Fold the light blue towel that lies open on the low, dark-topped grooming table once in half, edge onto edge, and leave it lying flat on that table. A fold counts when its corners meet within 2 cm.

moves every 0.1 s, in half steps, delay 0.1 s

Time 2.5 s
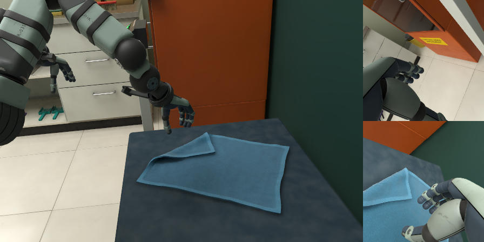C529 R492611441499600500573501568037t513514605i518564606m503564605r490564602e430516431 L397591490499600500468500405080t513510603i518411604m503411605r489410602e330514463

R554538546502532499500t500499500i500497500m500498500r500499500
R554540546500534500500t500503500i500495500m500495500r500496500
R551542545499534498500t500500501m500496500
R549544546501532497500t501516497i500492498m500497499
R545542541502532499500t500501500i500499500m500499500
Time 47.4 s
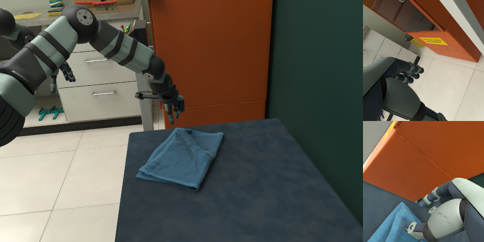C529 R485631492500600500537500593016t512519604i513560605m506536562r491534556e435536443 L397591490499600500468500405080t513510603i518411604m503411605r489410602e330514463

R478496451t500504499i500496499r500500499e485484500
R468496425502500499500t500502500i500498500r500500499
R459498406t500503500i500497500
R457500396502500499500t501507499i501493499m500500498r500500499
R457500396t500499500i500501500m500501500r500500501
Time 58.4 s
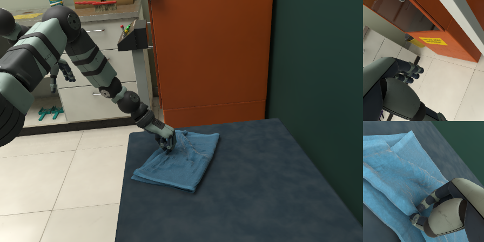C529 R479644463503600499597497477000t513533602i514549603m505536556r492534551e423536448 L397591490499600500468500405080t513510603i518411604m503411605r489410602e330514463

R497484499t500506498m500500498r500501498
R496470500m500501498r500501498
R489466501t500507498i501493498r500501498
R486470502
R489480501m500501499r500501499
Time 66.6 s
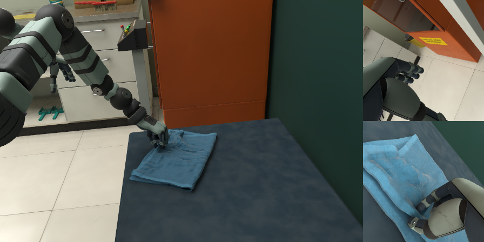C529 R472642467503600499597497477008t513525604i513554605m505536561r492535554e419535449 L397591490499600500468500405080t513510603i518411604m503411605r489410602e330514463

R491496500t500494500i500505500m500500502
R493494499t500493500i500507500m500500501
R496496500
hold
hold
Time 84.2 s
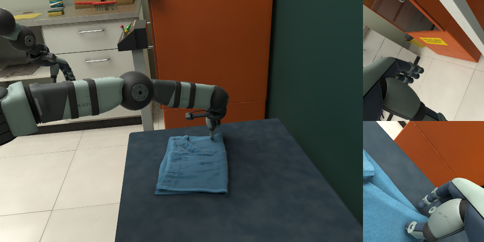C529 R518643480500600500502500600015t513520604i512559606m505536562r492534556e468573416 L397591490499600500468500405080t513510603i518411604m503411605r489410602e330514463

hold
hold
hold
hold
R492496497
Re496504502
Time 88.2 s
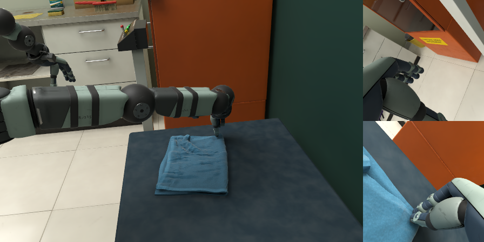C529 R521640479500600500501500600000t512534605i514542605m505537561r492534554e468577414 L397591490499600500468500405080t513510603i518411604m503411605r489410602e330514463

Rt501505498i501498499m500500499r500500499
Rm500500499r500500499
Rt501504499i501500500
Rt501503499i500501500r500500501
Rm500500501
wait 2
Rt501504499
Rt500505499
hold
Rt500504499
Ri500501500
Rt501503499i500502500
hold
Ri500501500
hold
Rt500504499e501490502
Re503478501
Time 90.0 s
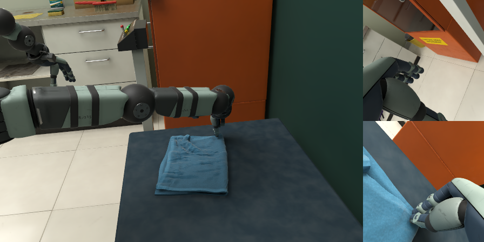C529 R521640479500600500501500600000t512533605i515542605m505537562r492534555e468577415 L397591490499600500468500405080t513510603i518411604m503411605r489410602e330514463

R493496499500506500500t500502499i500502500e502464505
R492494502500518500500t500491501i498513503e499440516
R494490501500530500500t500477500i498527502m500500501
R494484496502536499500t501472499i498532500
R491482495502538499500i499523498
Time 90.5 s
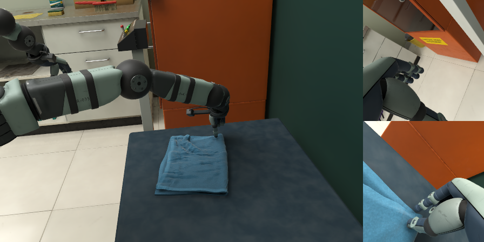C529 R520639479500600501520499598022t512515606i513563608m505537562r492534555e467559419 L397591490499600500468500405080t513510603i518411604m503411605r489410602e330514463

R485484496500536500500
R481484498500536500500t500496499i500504498
R479484498500536500500t500499500
R476486500500536500500
R473488499500536500500t500501500
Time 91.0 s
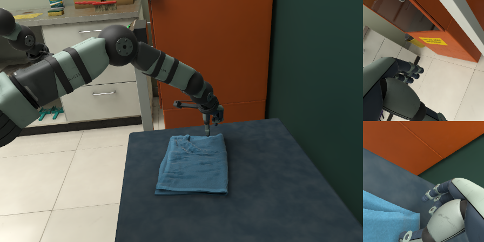C529 R516635479501600501552499585039t512504604i513574605m505537562r492534555e459543424 L397591490499600500468500405080t513510603i518411604m503411605r489410602e330514463

R473490499500536500500t500501500
R473492499500536500500
R473492499499536498500
R471492498499536498500
R471494500502536499500
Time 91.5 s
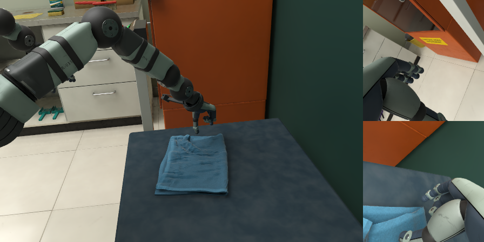C529 R509633479502600500578498563038t513505604i513574605m505537562r492534555e451535430 L397591490499600500468500405080t513510603i518411604m503411605r489410602e330514463

R473496499500536500500
R473496499500536500500e466496531
R471496500500536500500e459498534
R471498500500536500500
R472500497500536500500
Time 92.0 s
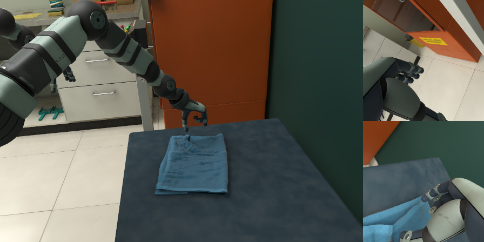C529 R502633479502600500594498533038t513505604i513574605m505537562r492534555e442533437 L397591490499600500468499405080t513510603i518411604m503411605r489410602e330514463

R472500497502536499500
R475502498502536499500
R478502499500536500500
R480502500500536500500
R484504499500536500500
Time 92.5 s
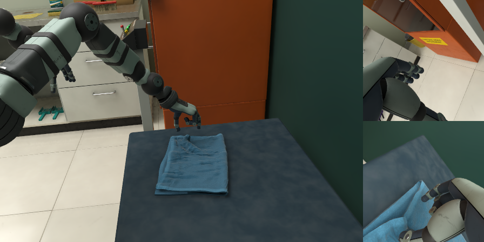C529 R496634478502600500600498499038t513505604i513574605m505537562r492534555e436535442 L397591490499600500468500405080t513510603i518411604m503411605r489410602e330514463

R488504499500536500500
R491504500500532500500
R496502500500518500500
hold
R499496498
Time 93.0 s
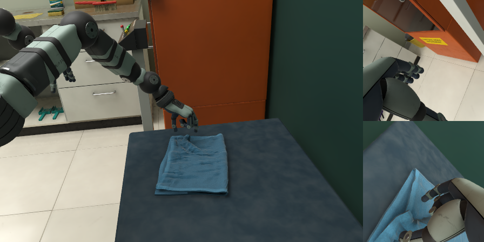C529 R495635478502600499597498478038t513505604i513574605m505537562r492534555e434540445 L397591490499600500468500405080t513510603i518411604m503411605r489410602e330514463

hold
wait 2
R502498499
R503498501
hold
R499498498
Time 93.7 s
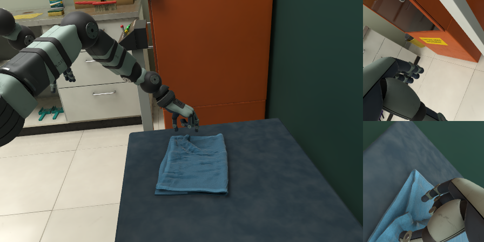C529 R496635479502600499598498478038t513505604i513574605m505537562r492534555e435540445 L397591490499600500468500405080t513510603i518411604m503411605r489410602e330514463

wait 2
R497508497500504500500
R496520495500508500500
R495530494500510500500
R495532494502510499500
R496530495500510500500
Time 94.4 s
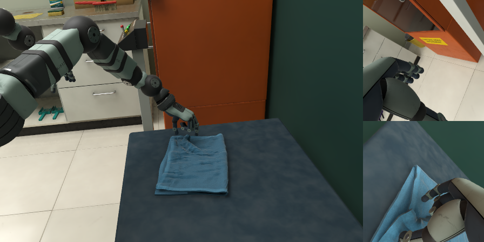C529 R495640478502600499596498472038t513505604i513574605m505537562r492534555e435545446 L397591490499600500468500405080t513510603i518411604m503411605r489410602e330514463

R497522497500508500500
R497512499
hold
Ri500499500
hold
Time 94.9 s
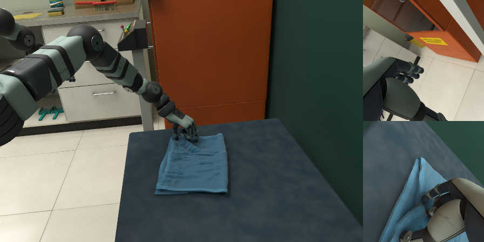C529 R495644477502600500595498468038t512505604i513574605m505537562r492534555e436548447 L397591490499600500468500405080t513510603i518411604m503411605r489410602e330514463

Rt501499501i500501501
R499502498499498498500t501497501i499502501
R502502499499494498500t501498500
R504502498500492500500t501494500i499504500
R504502498500492500500t501493500i500506499
R504502500500490500500t501491500i500508499
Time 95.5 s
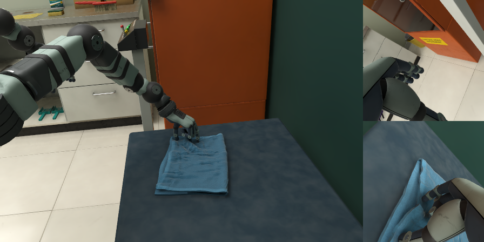C529 R496644477503600500596497472044t512501605i512577606m505537562r492534555e436548447 L397591490499600500468500405080t513510603i518411604m503411605r489410602e330514463

R503502501500490500500i501507499
R503502501499492498500t501492499i501508499
R503502501499492498500t501493498i501507498
R503502501500490500500t501493498i501506498
R504500500500490500500t501494498i501504498
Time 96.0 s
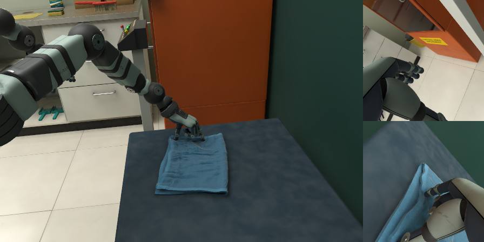C529 R498644478502600500598498481060t513490603i513589604m505537562r492534555e437547446 L397591490499600500468500405080t513510603i518411604m503411605r489410602e330514463

R504500500499492498500t501494497i501505498
R503500501499492498500t500496498i500502499
Ri499499501
R497498499500498500500t501500500i499497502
Rt501501500
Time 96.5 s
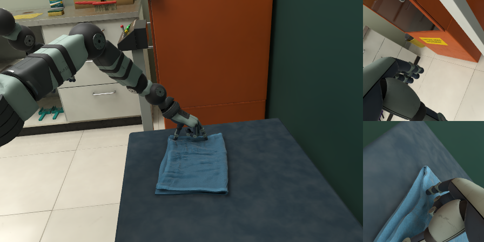C529 R499644478503600500599497485066t513485601i513591603m505537562r492534555e438547446 L397591490499600500468500405080t513510603i518411604m503411605r489410602e330514463

Rt501502501
Rt500503501i500498501
R499494498t500503501
R499480498t501504501
R497466499t502503501
R491454500t500502501
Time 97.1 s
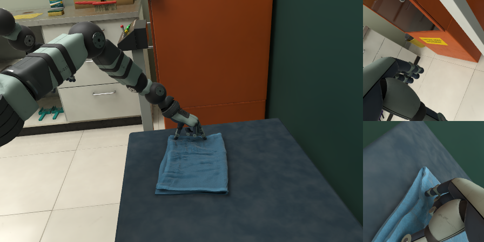C529 R499642478503600500599497485061t514489602i513588604m505537562r492534555e437544445 L397591490499600500468500405080t513510603i518411604m503411605r489410602e330514463

R486452498t499501501
R483458497t498500501
R484468499
Rt499500500
R495494498
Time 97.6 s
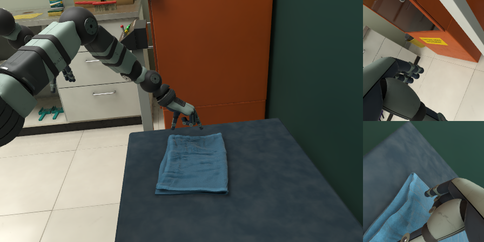C529 R496632478503600500599497486059t513490604i513588604m505537562r492534555e435536443 L397591490499600500468500405080t513510603i518411604m503411605r489410602e330514463

hold
hold
R497498493500484500500t500505501i500498501
R495498485498470501500t500508501i500494501
R491496476498464501500i500491501
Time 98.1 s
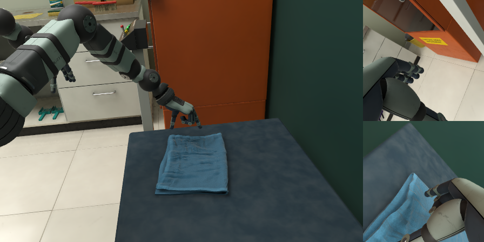C529 R495632477502600500600498493056t513493604i513587605m505537562r492534555e436533441 L397591490499600500468499405080t513510603i518411604m503411605r489410602e330514463

R486496469500464500500t500505500i500494500
R485498463500464500500t500504500i500496500
R483498457498464501500t500504500i500497500
R482498456498464501500t500510501i500489501m500500499
R484498455500464500500t500501500i500499500m499500500
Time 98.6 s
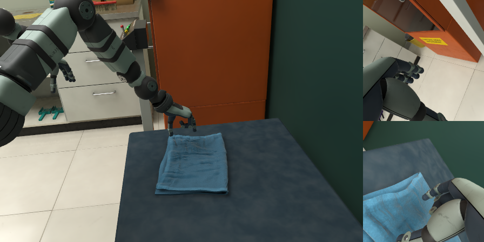C529 R492632468502600499596498527043t513502605i513577605m505537562r492534555e439524433 L397591490499600500468500405080t513510603i518411604m503411605r489410602e330514463

R484498455500464500500t500505500i500495500m500500499
R484498455498464501500t500514499i501487499m500500498r500500498
R482498456498464501500t500499500i500499500m501500500r500500501
R482500456499464503500t500495500i500506500m500500501
R482500456498464501500
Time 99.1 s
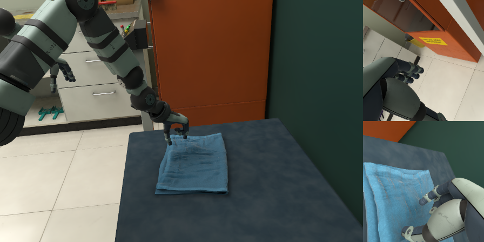C529 R487632456501600499582499557029t513510605i513567606m505537561r492534555e445519422 L397591490499600500468500405080t513510603i518411604m503411605r489410602e330514463

R484500455498464501500
R485500457498464501500
R484500455498464501500
R482500456500462500500
R482502456500462500500
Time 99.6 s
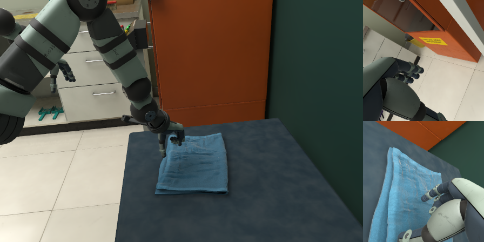C529 R483632444501600499558501581040t513503605i513575606m505537562r492534556e453518408 L397591490499600500468500405080t513510603i518411604m503411605r489410602e330514463

R482504456498464501500
R482504456498464501500
R482504456500462500500
R483506457500462500500
R487510462498464501500
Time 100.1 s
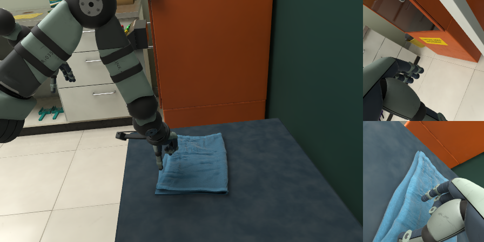C529 R479633433500600499527501596040t513503605i513575606m505537562r492534556e459520398 L397591490499600500468500405080t513510603i518411604m503411605r489410602e330514463

R488512468498464501500
R492512477498464501500
R494512487498466501500
R497508493498480501500
R497502497500494500500
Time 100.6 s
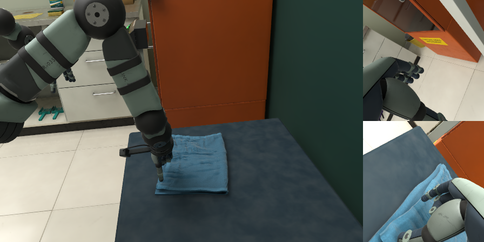C529 R477637426500600498495502600040t513503605i513575606m505537562r492534556e463524396 L397591490499600500468500405080t513510603i518411604m503411605r489410602e330514463

hold
hold
R498472501t500496500i500504500
R495446504t500493500i500507500
R484424514t500493500i500507500
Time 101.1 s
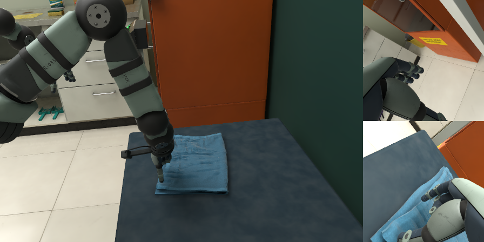C529 R477633427500600498495502600043t513501605i513577606m505537562r492534556e459520396 L397591490499600500468500405080t513510603i518411604m503411605r489410602e330514463

R474412525
R465412538e423440539
R455422547e420450547
R449436556
R446444560
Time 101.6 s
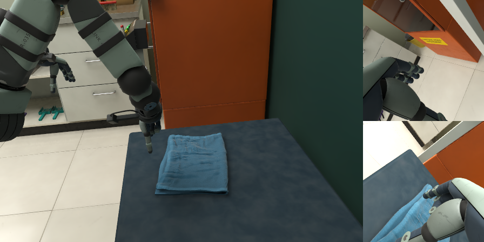C529 R468612436500600498495503600052t513496605i513583606m505537562r492534556e439504404 L397591490499600500468500405080t513510603i518411604m503411605r489410602e330514463

R450458554
R460472542
R478486523
hold
hold
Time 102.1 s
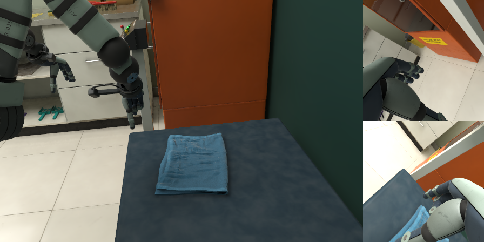C529 R459604447500600497495503600052t513496605i513583606m505537562r492534556e429500408 L397591490499600500468500405080t513510603i518411604m503411605r489410602e330514463

R499498498
hold
hold
hold
hold
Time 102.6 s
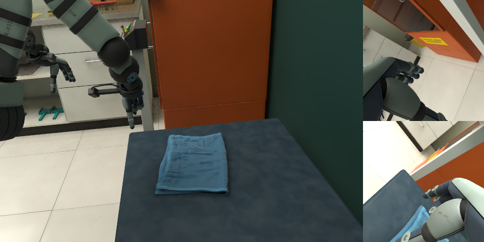C529 R459604447500600498495502600052t513496605i513583606m505537562r492534556e429500407 L397591490499600500468500405080t513510603i518411604m503411605r489410602e330514463

hold
hold
R497498499
hold
hold
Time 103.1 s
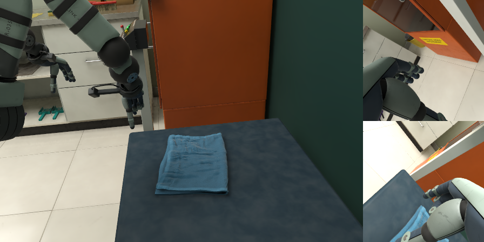C529 R459604447500600498495502600052t513496605i513583606m505537562r492534556e429500407 L397591490499600500468500405080t513510603i518411604m503411605r489410602e330514463

done
